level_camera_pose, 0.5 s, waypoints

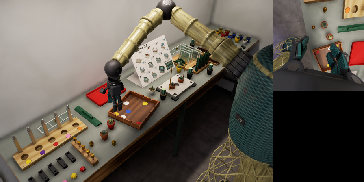R -121 865 980, -2 100 -1, -40 1 92, 68. Base. Camera 1134, 0 62 79, 100 0 0
R470716495498600499460501592068 B500500500

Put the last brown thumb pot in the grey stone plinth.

R455724493502600501446500584068
